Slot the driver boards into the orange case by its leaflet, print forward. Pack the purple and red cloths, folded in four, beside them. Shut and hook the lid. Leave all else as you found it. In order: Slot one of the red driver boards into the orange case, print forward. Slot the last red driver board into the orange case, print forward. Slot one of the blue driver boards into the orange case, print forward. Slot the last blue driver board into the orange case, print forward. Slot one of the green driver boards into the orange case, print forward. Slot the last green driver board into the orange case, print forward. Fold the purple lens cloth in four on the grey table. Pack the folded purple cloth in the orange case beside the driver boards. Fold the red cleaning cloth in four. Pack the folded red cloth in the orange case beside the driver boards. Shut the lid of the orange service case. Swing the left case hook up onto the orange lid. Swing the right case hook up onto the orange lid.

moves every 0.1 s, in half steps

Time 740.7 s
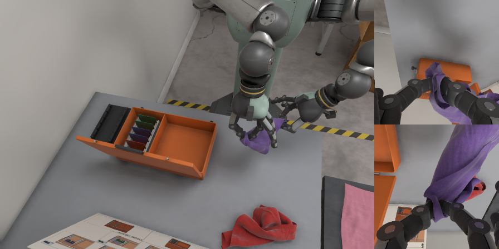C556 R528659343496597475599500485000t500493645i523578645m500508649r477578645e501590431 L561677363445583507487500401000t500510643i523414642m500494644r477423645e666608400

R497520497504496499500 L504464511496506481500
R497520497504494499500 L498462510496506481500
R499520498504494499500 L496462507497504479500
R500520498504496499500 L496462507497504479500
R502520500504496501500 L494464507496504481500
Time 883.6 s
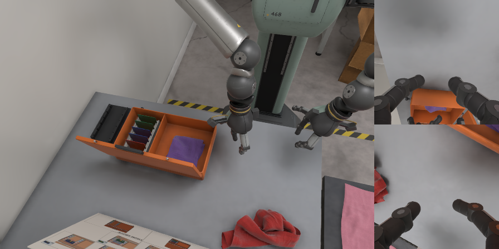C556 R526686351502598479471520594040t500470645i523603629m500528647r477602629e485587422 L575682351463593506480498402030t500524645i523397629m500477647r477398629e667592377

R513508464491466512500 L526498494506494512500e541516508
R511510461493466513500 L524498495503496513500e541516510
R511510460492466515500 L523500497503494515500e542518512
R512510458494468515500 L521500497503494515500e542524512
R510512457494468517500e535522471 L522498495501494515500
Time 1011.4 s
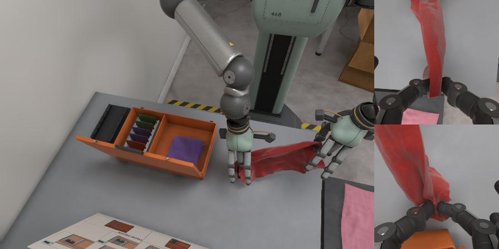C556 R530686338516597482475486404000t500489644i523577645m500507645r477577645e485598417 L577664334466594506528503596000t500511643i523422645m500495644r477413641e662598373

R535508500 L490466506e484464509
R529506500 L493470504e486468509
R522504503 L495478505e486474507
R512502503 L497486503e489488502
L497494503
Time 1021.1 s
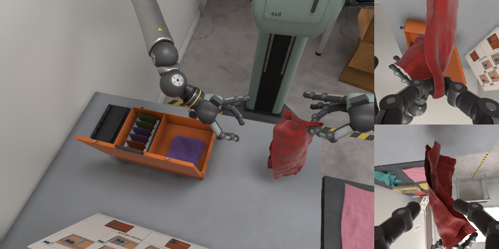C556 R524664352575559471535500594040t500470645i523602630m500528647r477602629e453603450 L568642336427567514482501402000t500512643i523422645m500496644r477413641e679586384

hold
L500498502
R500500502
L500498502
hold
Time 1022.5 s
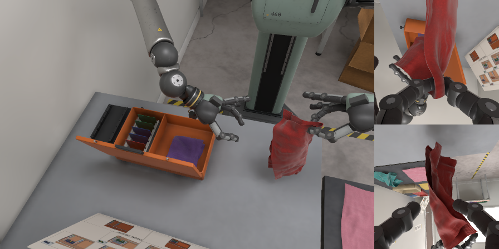C556 R524664352575559471535500594040t500470645i523602630m500528647r477602629e453604450 L568642336427567514482501402000t500512643i523422645m500496644r477413641e678586384

hold
hold
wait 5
R501496502t500497500m500503500
R503494505500504498500t500496500m500504500 L500498500
R506492508500508498500 L499498498
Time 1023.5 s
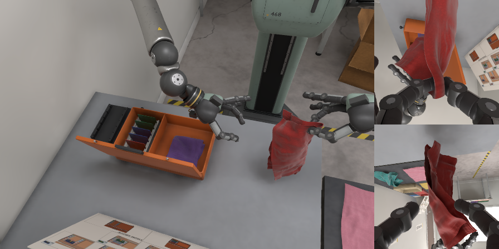C556 R524663352575559470537500593045t500468645i523602630m500531647r477602629e453604451 L568642336427567514482501402000t500512643i523422645m500496644r477413641e678586384

R512490509498512500500 L499498498
R514484509498518500500 L499498496
R518482512499522498500 L499498494
R519482515499524498500 L498498491
R522482513499524498500e493494521 L496498489
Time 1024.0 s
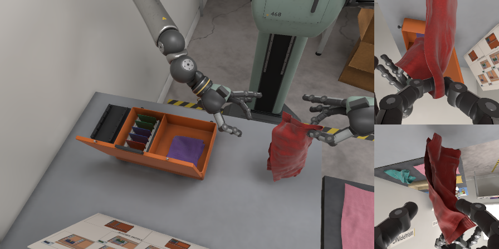C556 R528660355569557456554500584048t500467645i523602630m500532647r477602629e450605458 L567642333427567513482501402000t500512643i523422645m500496644r477413641e677586383

R522480511499524498500 L496500489
R522482511499526498500 L498500491
R521484509498526500500 L498500491
R521484507496524501500 L498498491
R521488507492520506500 L498496489498500500500
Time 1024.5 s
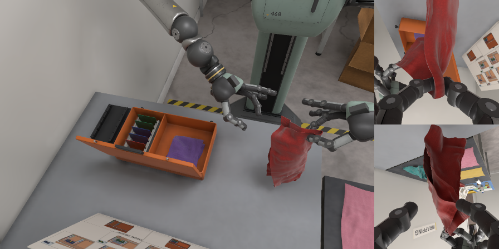C556 R533656356557556439572502570048t500467645i523602630m500532647r477602629e449603462 L566642330427567514482501402000t500512643i523422645m500496644r477413641e674587381

R519488506487516511500 L498498489
R519486505487516513500 L498498491
R519488505487516513500 L498498491
R519490505485516513500 L498498491
R517490506485516511500 L498498491
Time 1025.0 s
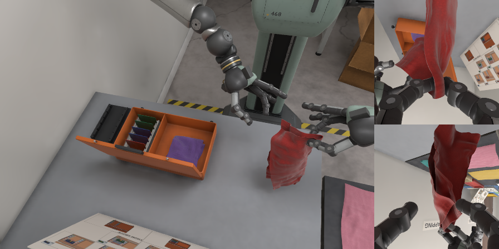C556 R538653357540552425580520557048t500467645i523602630m500532647r477602629e451599459 L566642327427567513482500402000t500512643i523422645m500496644r477413641e671587380

R519490505487518511500e522472466 L496498491
R522490503487518513500e530464458 L496498491
R524492502487516513500e538464449 L498500489
R527492500487516513500 L498500489
R527492498485516513500 L498498491
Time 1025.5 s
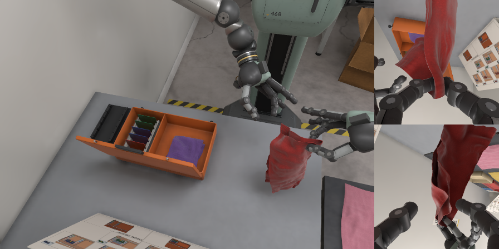C556 R543651356521545413584536540048t500467645i523602630m500532647r477602629e459591448 L564642324427567513482500402000t500512643i523422645m500496644r477413641e668587379

R530492497487514511500 L497498493
R527492492492510506500 L497498495
R524492487495506503500 L499498496
R517496488 L499498498
R512498493 L498498500
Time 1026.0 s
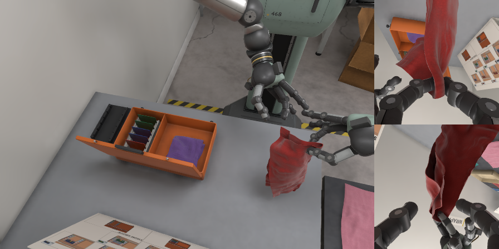C556 R549650353514541410585542532048t500467645i523602630m500532647r477602629e472584435 L564642322427567513482500402000t500512643i523422645m500496644r477413641e667587378

R505498497
hold
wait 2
R501498502
hold
hold
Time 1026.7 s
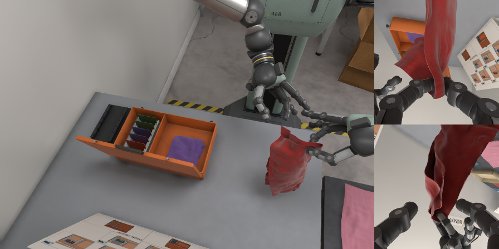C556 R549650352514541410585542532048t500467645i523602630m500532647r477602629e473584435 L564642322427567513482500402000t500512643i523422645m500496644r477413641e666587378

R501500496t500502500m500497500
R502504490m500496499
R505510481t500509498i500497502m500486496r500497503e505510489
R504512474t500503500i500500499m500498500r500501500
R507514471t500506499i500499501m500492499r500499501
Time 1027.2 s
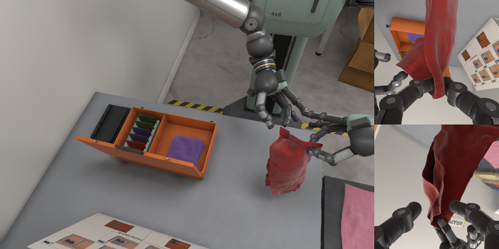C556 R550652347514541410585542532035t500472644i523600630m500524646r477602630e474586432 L564642321427567513482500402000t500512643i523422645m500496644r477413641e666588378

R504514472t500499501i500503498m500505502r500501499
R504514472
R506512473m500505501r500503497
R505508479
R503506486t500499500
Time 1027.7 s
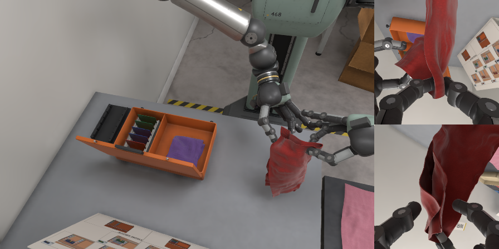C556 R552656339514541410585542532039t500471645i523603629m500528647r477601631e476590428 L564642321427567513482500402000t500512643i523422645m500496644r477413641e666587378

R501502494
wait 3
Rt500501500m500499500r500502498
Rm500498500
Rt500508498i500498502m500489497r500501499
Rt500503500i500499500m500498500r500503498
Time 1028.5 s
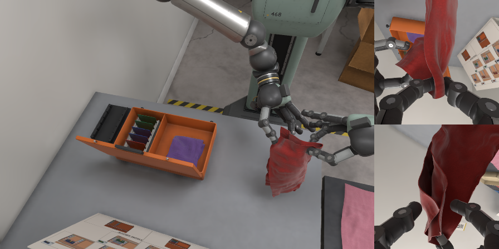C556 R552656339514541410585542532031t500474644i523602629m500522646r477600632e476590427 L564642321427567513482500402000t500512643i523422645m500496644r477413641e666587378

Rt500505499i500499501m500493498r500502498
Rt500500501i500501499m500502501r500503497
Rm500501501
Rt500503500m500499501
Rt500504499i500501499m500495499r500499501
Rt500501500i500502498m500499500r500501500
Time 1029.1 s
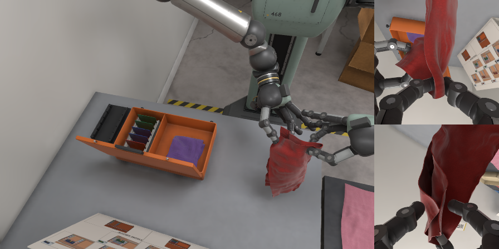C556 R552656339514541410585542532026t500477645i523601631m500521646r477603629e476590428 L564642322427567513482500402000t500512643i523422645m500496644r477413641e666587378

Rt500501500m500499500
Rt500507498i500500499m500490497r500497503
Rt500502500i500502498m500499500r500499500
Rt500504501m500498501
Rt500501500m500499500r500502498
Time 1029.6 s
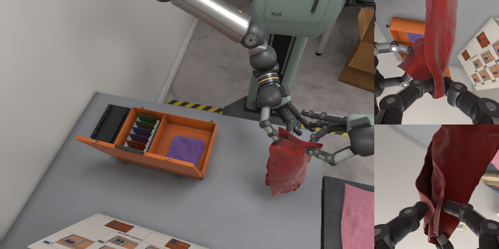C556 R552656339514541410585542532019t500480644i523599632m500516646r477600632e476590428 L564642322427567513482500402000t500512643i523422645m500496644r477413641e666587378

Rt500499501m500502501
Rt500502500m500499500
Rt500504500m500497501
hold
Rt500505500m500496500
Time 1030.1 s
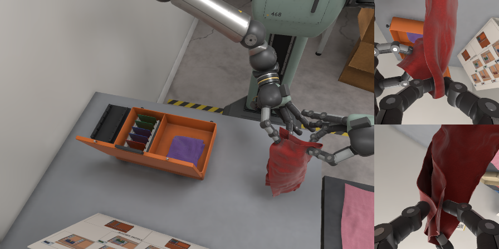C556 R552656339514541410585542532013t500483645i523600632m500514647r477600632e476590428 L564642322427567513482500402000t500512643i523422645m500496644r477413641e666587378

Rt500504500m500495500
Rt500504500m500495500
Rt500504500m500495500
Rt500504500m500495500
Rt500504500m500495500
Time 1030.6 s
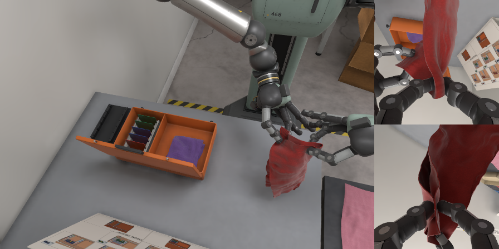C556 R552656339514541410585542532001t500489645i523600632m500508647r477600632e476590428 L564642322427567513482500402000t500512643i523422645m500496644r477413641e666587378

Rt500504500m500495500
Rt500505500m500494500
Rt500506500m500493499
Rt500504498m500494497
Rt500513494i500501499m500480490r500501499
Rt500521489i500498502m500469482r500498502
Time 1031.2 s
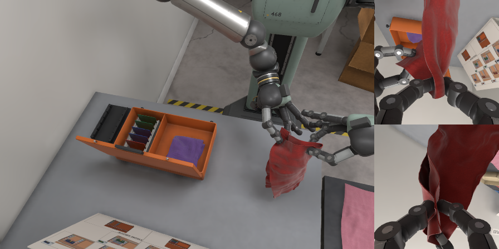C556 R552656339514541410585542532000t500490646i523600632m500507648r477600632e476590428 L564642322427567513482500402000t500512643i523422645m500496644r477413641e666587378

Rt500524487i500495504m500464477r500494505
Ri500493505r500493505
Ri500493505r500493505
Ri500493505r500495504
Ri500493504r500493504
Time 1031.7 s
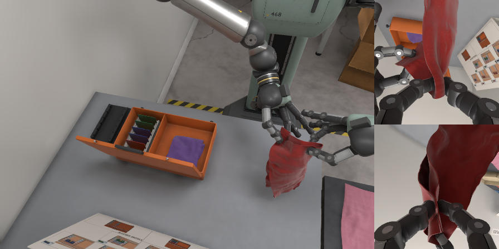C556 R552656339514541410585542532000t500491646i523591639m500506648r477591638e476590428 L564642321427567513482500402000t500512643i523422645m500496644r477413641e666587378

hold
Ri500496502
Ri500495503r500495503
Ri500494503r500495503
Ri500496502
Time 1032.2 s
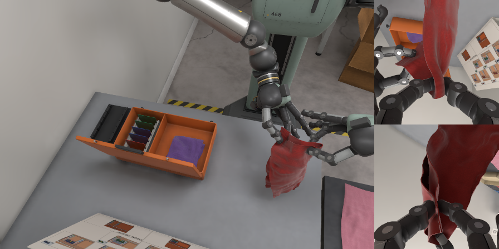C556 R552656339514541410585542532000t500491646i523582643m500506648r477583643e476590428 L564642322427567513482500402000t500512643i523422645m500496644r477413641e666587378

Ri500498501r500498501
R497494503501496502500i500498501 L499496504
R493490504503492503500 L497492505500502500500
R488488506504488501500r500499500 L494490509
R486486507504486499500 L492490508499502498500
